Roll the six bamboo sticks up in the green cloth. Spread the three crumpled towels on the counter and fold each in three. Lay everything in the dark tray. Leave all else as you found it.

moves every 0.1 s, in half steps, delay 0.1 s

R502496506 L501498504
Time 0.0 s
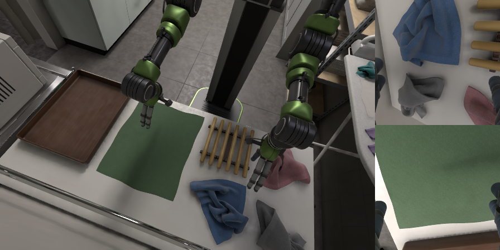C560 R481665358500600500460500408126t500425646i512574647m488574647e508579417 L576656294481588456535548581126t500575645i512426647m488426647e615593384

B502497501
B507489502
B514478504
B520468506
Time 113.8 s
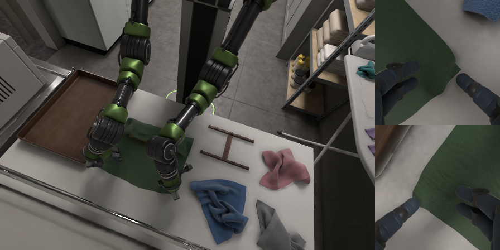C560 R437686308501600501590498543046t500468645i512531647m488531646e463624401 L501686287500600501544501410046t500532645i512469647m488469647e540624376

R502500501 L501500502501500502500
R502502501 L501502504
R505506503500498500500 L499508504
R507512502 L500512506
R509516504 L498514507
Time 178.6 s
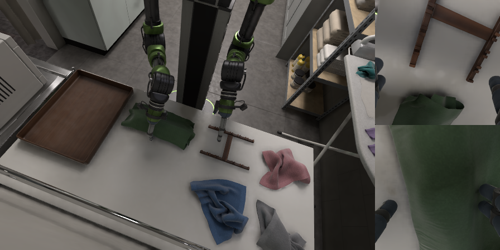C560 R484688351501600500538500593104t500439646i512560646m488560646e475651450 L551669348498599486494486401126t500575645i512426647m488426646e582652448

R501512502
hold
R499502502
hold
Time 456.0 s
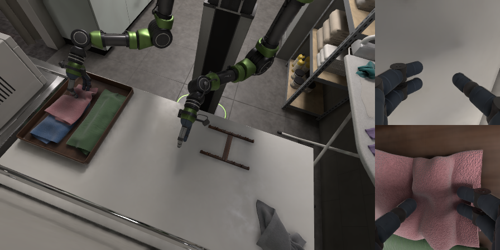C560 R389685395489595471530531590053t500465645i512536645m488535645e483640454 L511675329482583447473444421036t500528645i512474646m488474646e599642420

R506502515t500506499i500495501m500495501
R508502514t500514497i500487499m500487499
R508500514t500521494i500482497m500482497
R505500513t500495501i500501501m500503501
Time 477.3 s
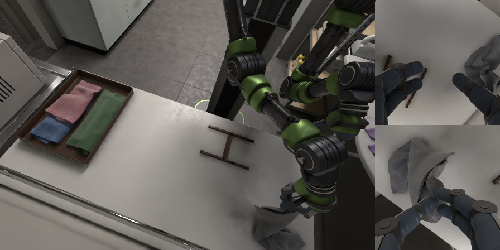C560 R594641267504600493453509588000t500490646i512506647m488507647e561605368 L621627310492598483505483402036t500528645i512474646m488474646e637646386

R499458502e500450500 L499458502e503452510
R499470504e498460501 L499472502e504462514
R499486504
hold
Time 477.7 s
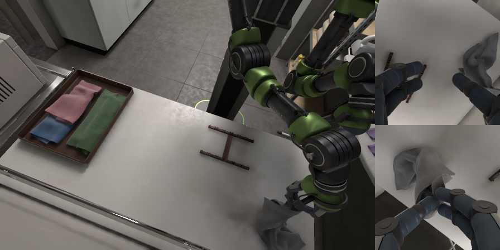C560 R594636267504600493453508588000t500490646i512506647m488507647e560598369 L621623310492598483505483402036t500528645i512474646m488474646e637639388

hold
hold
hold
L499496504
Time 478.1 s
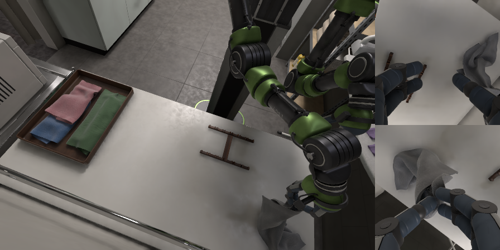C560 R594636267504600493453508588000t500490646i512506647m488507647e560598369 L621623310492598483505483402036t500528645i512474646m488474646e637639388

hold
hold
hold
R499490502498500501500 Lt500502500i500498500m500498500
R499482504498500499500 Lt500507500i500493500m500493500
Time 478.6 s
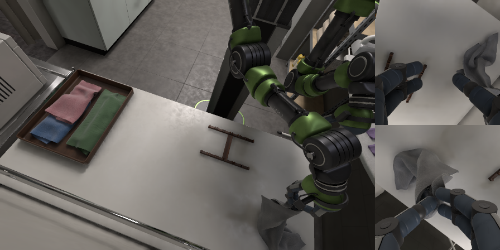C560 R594636267504600492453509588000t500490646i512506647m488507647e560598369 L621623310492598483505483402037t500528645i512473646m488474646e637639388

R497468505
R498456507498498499500 Lt500505500i500495500
R496440507495498497500
R494428510493498498500 L497498503499500502500
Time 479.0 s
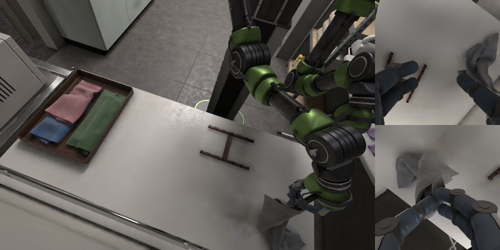C560 R594629267505599491453511587000t500490646i512506647m488507647e560598369 L621623310492598483505483402049t500534645i512467646m488467646e637639388

R491418513493498498500
R487412514493498498500 L495498503
R486408516493500496500 L494498502
R482410517493500496500 L492500502499500502500
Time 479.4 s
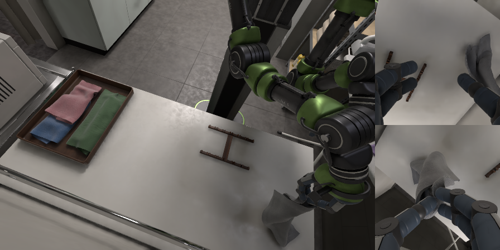C560 R593615269507599486452516586000t500490646i512506647m488507647e560598368 L620623310491598482505483402050t500534645i512467646m488467646e637639389

R474412521493500496500 L492500500499500504500
R467416525493502496500 L490502501499502504500
R458422529493504496500 L487502499500502506500
R448428532495504495500 L485502500500504506500
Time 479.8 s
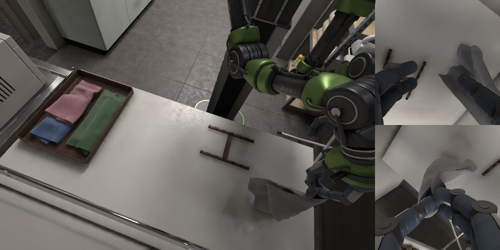C560 R588600272510598481454521586000t500490646i512506647m488507647e557598368 L618623309488598482505482402050t500534645i512467646m488467646e638639389

R439434535495506497500 L483504498498504509500
R435440536495506497500 L481504499498504509500
R429448537495508497500 L479506497499504511500
R425456538495508497500 L477506498501504510500
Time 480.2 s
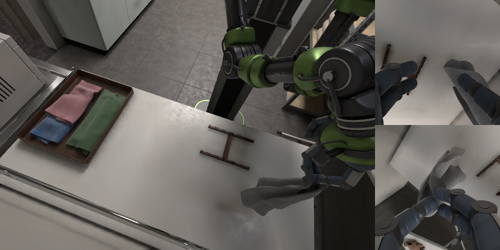C560 R577589278511597477457525587000t500490646i512506647m488507647e552599368 L615624309483597482504482402050t500534645i512467646m488467646e638640390

R421468537498510499500 L474506496501506512500
R417480538498510501500 L470506495499506513500
R415488539498510501500 L468508496499506513500
R415492541498512501500 L466508496499506513500
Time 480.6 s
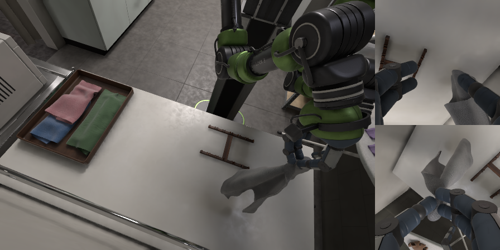C560 R564585283510596475462527589000t500490646i512506647m488506647e545602369 L611626307476595483502483402050t500534645i512467646m488467646e638640391

R415494541500512500500 L464510497501506512500
R415496539500512500500 L462510496502506514500
R414496537500512500500 L460510496502506514500
R414496537500512500500 L460508496500508515500
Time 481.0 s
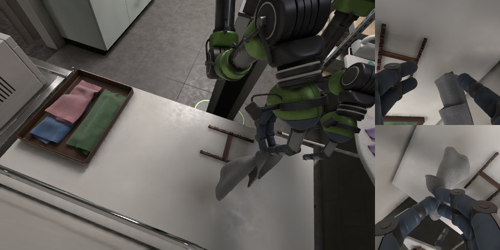C560 R547585290508596474469528591000t500490646i512506647m488506647e538606371 L604628306467593485499483401050t500534645i512467646m488467646e638640391

R415496539500514500500 L458510497502508514500
R415496539500514500500 L456510497502508514500
R415496539500514500500 L454510498502506514500
R414496537500514500500 L454510498502506514500
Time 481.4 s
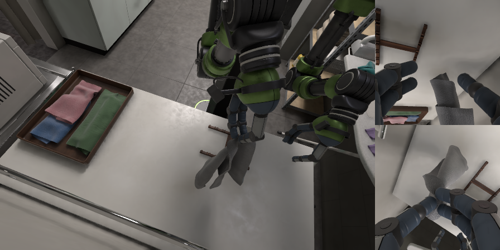C560 R534584296507596473476528593000t500490646i512506647m488506647e530609374 L597630305459590487496484401050t500534645i512467646m488467646e638640392

R414496535500514500500 L451510496502506514500
R414498535500514500500 L450510497502506516500
R414498535500514500500 L448510497502506516500
R414498537500514500500 L446510498502506516500
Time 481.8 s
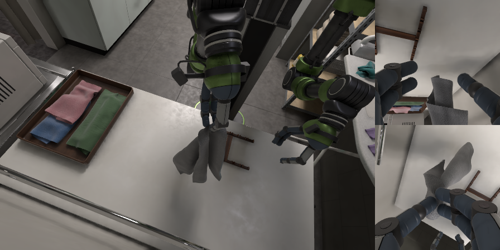C560 R517584302504596472485528595000t500491646i512506647m488506647e522610376 L587632304450586490494485401050t500534645i512467646m488467646e637640392

R414498535500514500500 L442510499502506516500
R413498533500514500500 L437510498502506516500
R413498533500514500500 L432510499503506518500
R415500532501514502500 L426510501503508518500
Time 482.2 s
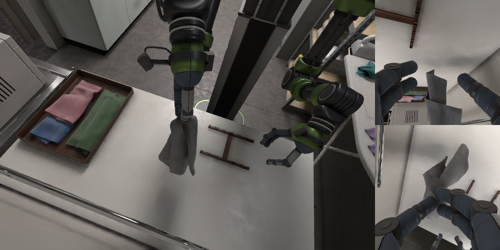C560 R501584308502596472494528596000t500491646i512506647m488506647e514611380 L575634304442581494491486401050t500534645i512467646m488467646e636640391

R417502532502512501500 L424508501503508518500
R423504530502512499500 L422508504505508517500
R430504526502512499500 L425508505505506517500
R440504524500512500500 L431508505504506515500
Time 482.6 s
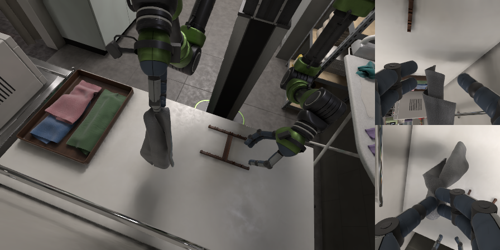C560 R487585313500596473501527596000t500491646i512506647m488506647e507611383 L561635304433575499488488401050t500534645i512467646m488467646e633639389

R450504521501510502500 L437506504504504514500
R457504517501508502500 L445504504503504512500
R463502516501506502500 L452502504503504510500
R468502512500506500500 L460502504502504508500
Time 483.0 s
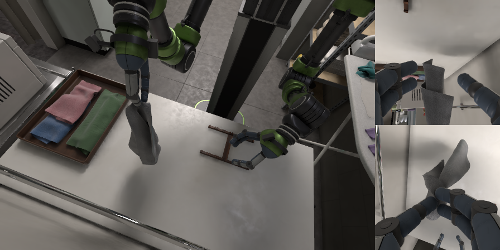C560 R479586316498596473506527596000t500491646i512506647m488506647e503611385 L551636304429570502486489402050t500534645i512467646m488467646e631639388

R476502512 L468502502502504508500
R482502509502504499500 L474502503
R487500507 L482500503
R491498504 L488500503499500502500
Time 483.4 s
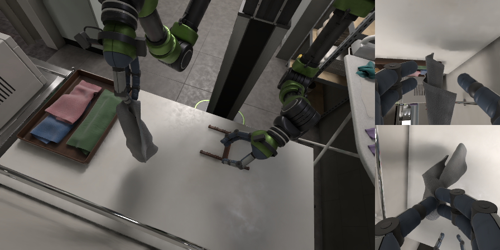C560 R474586317498596474508526596000t500491646i512506647m488506647e501611386 L545637305426567504485489402050t500534645i512467646m488467646e629638387

hold
L499500502501500502500
R503498503
hold
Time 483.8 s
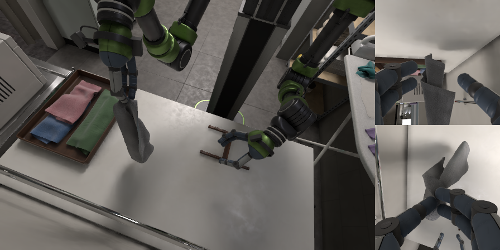C560 R473586317498597474508526596000t500491646i512506647m488506647e500611386 L544637305425566504485489402050t500534645i512467646m488467646e629638387

hold
hold
L502498501
R507498502 L506498500
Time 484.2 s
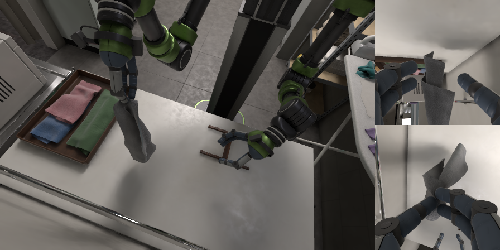C560 R473586318498597474508526596000t500491646i512506647m488506647e501611387 L544637305425566504485489402050t500534645i512467646m488467646e629638387

hold
hold
hold
hold
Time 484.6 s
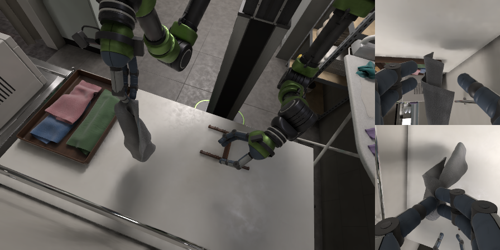C560 R474586318498597474508526596000t500491646i512506647m488506647e501611386 L544637304425566504485489402050t500534645i512467646m488467646e629638387

hold
hold
hold
hold
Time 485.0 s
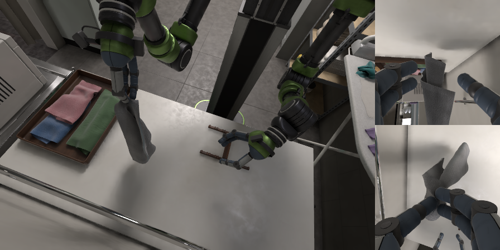C560 R474586318498597474508526596000t500491646i512506647m488506647e501611386 L544637304425566504485489402050t500534645i512467646m488467646e629638387

hold
hold
hold
hold
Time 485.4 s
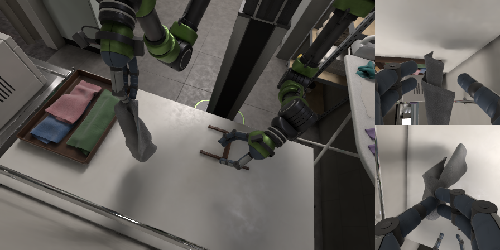C560 R474586318498597474508526596000t500491646i512506647m488506647e501611386 L544637304425566504485489402050t500534645i512467646m488467646e629638387

hold
hold
hold
hold
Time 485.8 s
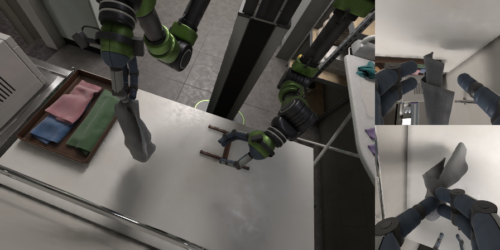C560 R474586318498597474508526596000t500491646i512506647m488506647e501611386 L544637304425566504485489402050t500534645i512467646m488467646e629638387

hold
hold
hold
hold
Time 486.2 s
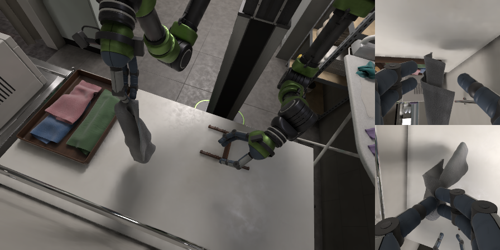C560 R474586318498597474508526596000t500491646i512506647m488506647e501611386 L544637304425566504485489402050t500534645i512467646m488467646e629638387

hold
hold
hold
hold
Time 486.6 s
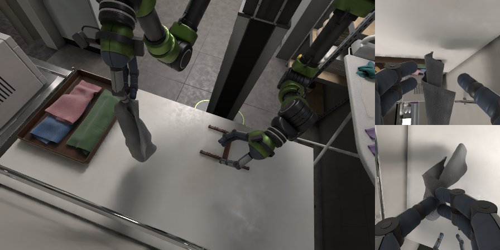C560 R474586318498597474508526596000t500491646i512506647m488506647e501611386 L544637304425566504485489402050t500534645i512467646m488467646e629638387

hold
hold
hold
hold
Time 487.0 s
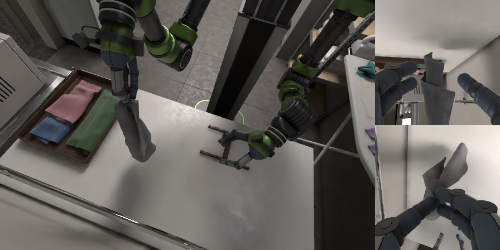C560 R474586318498597474508526596000t500491646i512506647m488506647e501611386 L544637304425566504485489402050t500534645i512467646m488467646e629638387

hold
hold
hold
hold
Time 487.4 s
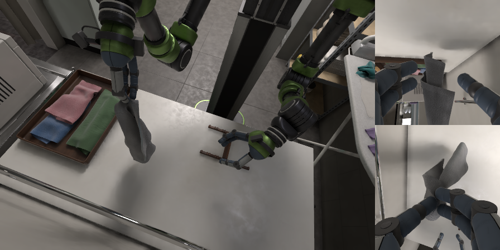C560 R474586318498597474508526596000t500491646i512506647m488506647e501611386 L544637304425566504485489402050t500534645i512467646m488467646e629638387

hold
hold
hold
hold
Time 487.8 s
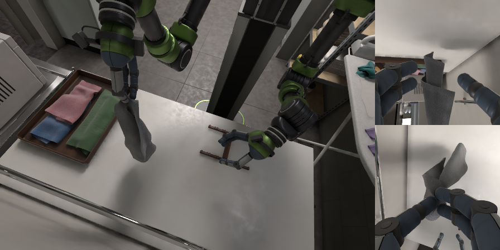C560 R474586318498597474508526596000t500491646i512506647m488506647e501611386 L544637304425566504485489402050t500534645i512467646m488467646e629638387

hold
hold
hold
hold
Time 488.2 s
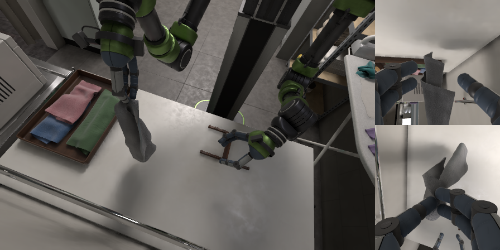C560 R474586318498597474508526596000t500491646i512506647m488506647e501611386 L544637304425566504485489402050t500534645i512467646m488467646e629638387

hold
hold
R502498501498498501500 L501498502
R502498501498496501500 L496496501500502500500
R502498501499492502500 L492494500500504500500
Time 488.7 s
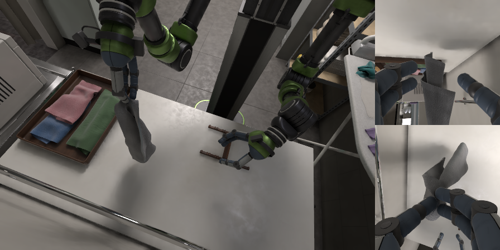C560 R474586317498596473507527596000t500491646i512506647m488506647e501611387 L544637304425566505484489402050t500534645i512467646m488467646e629638387

R502498501499490502500 L488492501500506500500
R502498499497484503500 L485490500502506499500
R502498499495480503500 L481488499502508501500
R502498499495476505500 L477486498504508501500
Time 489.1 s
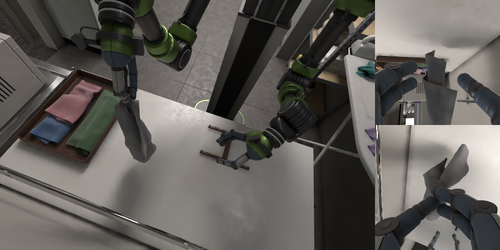C560 R474586317499596471497529596000t500491646i512506647m488506647e500611387 L541635304426566509480490402050t500534645i512467646m488467646e627637384

R502498499495474505500 L475488498504510501500
R502498499495474505500 L473486499504510499500
R502498499495474505500 L472486497502510499500
R502498499495472505500 L472486497502510499500
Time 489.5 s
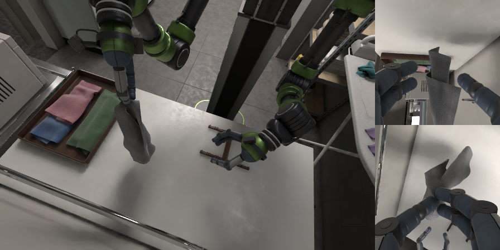C560 R474586316500595469481531593000t500491646i512506647m488506647e498611389 L535633304427566515474493404050t500534645i512467646m488467646e624635379

R502498499495472503500 L474486496502510501500
R502498499495472503500 L475484498504510501500
R502498499493474506500 L475486498504510501500
R502500499493474506500 L473486499504510499500
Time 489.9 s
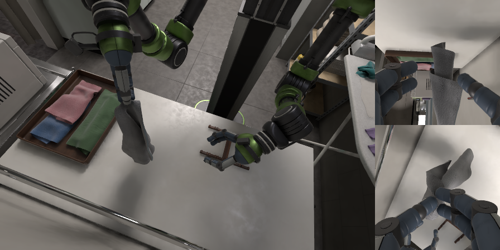C560 R474587316503594466464533587000t500491646i512506647m488506647e496611390 L530631303428566521468495405050t500534645i512467646m488467646e620632374

R504500499495474505500 L475486498502510499500
R504498501495472505500 L474484496502510501500
R502498499495472505500 L474486496502508501500
R502498499495474505500 L474486496504508501500
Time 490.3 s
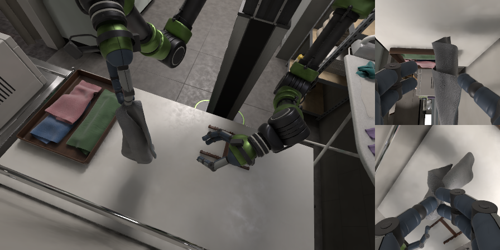C560 R474587316505593464451534580000t500491646i512506647m488506647e495610390 L526629302429565526463496407050t500534645i512467646m488467646e617629370

R502498499495476503500 L475486498504508499500
R504498499495478503500 L479488499502510499500
R504498501495478503500 L481490499502508499500
R504498501497482505500 L484490500502506501500
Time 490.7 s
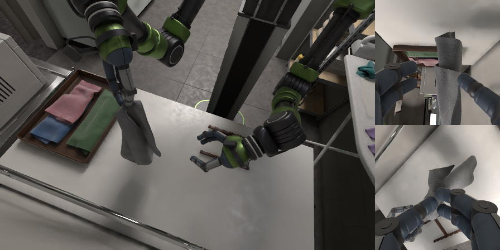C560 R474587315508592462440535571000t500491646i512506647m488506647e493609390 L521627302430565531458498409050t500534645i512467646m488467646e613626366

R502498501497484503500 L485490500502506501500
R502498501499488502500 L489492499
R502498501499490502500 L492494500500504500500
R502498501499492502500 L494494500500502500500
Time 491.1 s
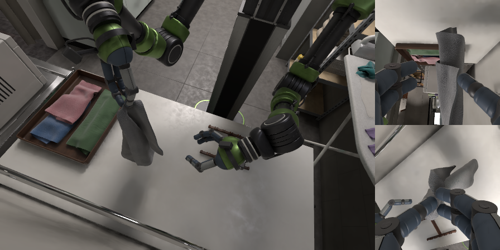C560 R474587315510592462433535566000t500491646i512506647m488506647e492608390 L519626302431564534456499410050t500534645i512467646m488467646e611624364

hold
hold
R504496501
hold
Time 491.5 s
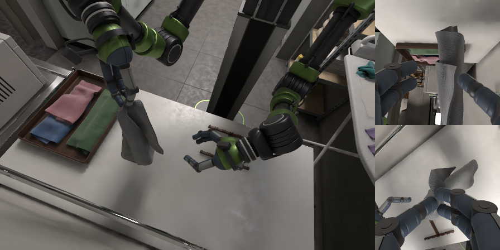C560 R474587315510592461432535564000t500491646i512506647m488506647e492608390 L518626301431564534455499411050t500534645i512467646m488467646e611623364

hold
hold
hold
hold
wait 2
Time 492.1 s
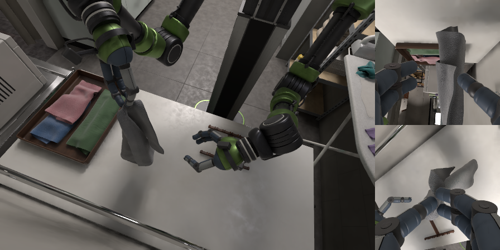C560 R474587315510592461432535564000t500491646i512506647m488506647e492608390 L518626301431564534455499411050t500534645i512467646m488467646e611623364

hold
hold
hold
hold
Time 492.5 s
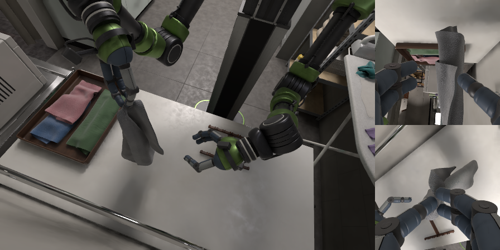C560 R474587315510592461432535564000t500491646i512506647m488506647e492608390 L518626301431564534455499411050t500534645i512467646m488467646e611623364

hold
hold
hold
hold
hold
